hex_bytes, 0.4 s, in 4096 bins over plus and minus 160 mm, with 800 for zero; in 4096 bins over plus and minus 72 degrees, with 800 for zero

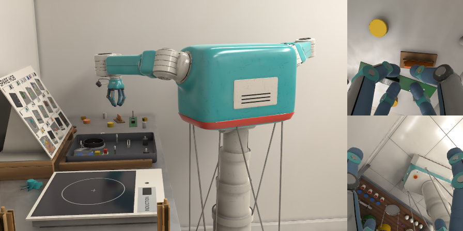R 360 369 1951, 0 100 -1, 5 -1 -100, 126, tips 0 -73 123, 72 0 123, 0 72 123, -72 0 123. L -286 395 1871, 1 100 -1, -96 1 29, 22, tips 0 18 123, 18 0 123, 0 -18 123, -18 0 123. Base. Camera 1296, 0 24 97, 100 0 0

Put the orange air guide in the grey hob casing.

8008008008008008000008008008008008008008008008008008008006AE83F7FB7FB806881D46800800800800800800800800800800800800800800800
